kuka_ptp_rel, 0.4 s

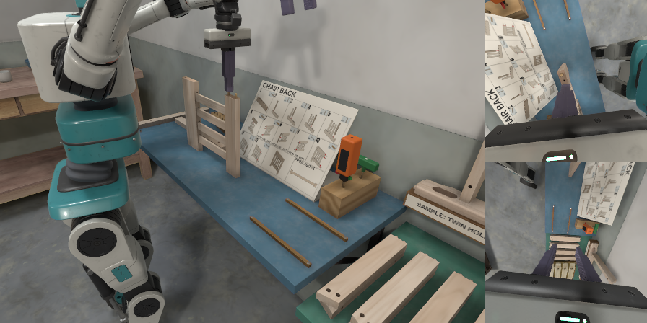R joints 152 41 -118 72 -64 114 -78, 444 -350 541, 17 -14 -98, 96 23 14, 48. L joints 110 7 -89 85 -71 95 -7, 416 -32 305, 1 -1 -100, -100 -8 -1, 0. Torso joints 399. Base. Camera 97 -910 563, 34 81 -49, 92 -38 1

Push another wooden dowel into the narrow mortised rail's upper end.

R: PTP_REL {A1 -0.17, A2 -0.13, A3 -0.04, A4 -0.33, A5 -0.05, A6 -0.03, A7 -0.22}
L: PTP_REL {A1 -0.66, A2 -0.08, A3 -0.46, A4 0.19, A5 -0.54, A6 -0.62, A7 0.08}
L: GRIP(0.2)
